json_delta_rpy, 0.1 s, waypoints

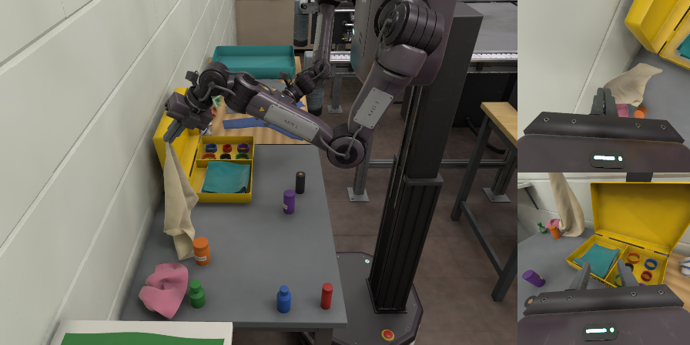R 394 -201 192, 76 50 -42, 55 -84 0, 50. L 638 175 348, 63 -1 -77, -73 -33 -59, 2. Base. Camera 394 1106 905, 1 -81 -59, -100 0 -2

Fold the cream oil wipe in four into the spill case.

{"right": {"position": {"x": 0.0, "y": 0.1, "z": 0.0}, "rotation": {"roll": -0.2, "pitch": 0.0, "yaw": 0.0}}, "left": {"position": {"x": 0.0, "y": 0.0, "z": 30.0}, "rotation": {"roll": 2.7, "pitch": -6.0, "yaw": -3.9}, "grip": 0.01}}
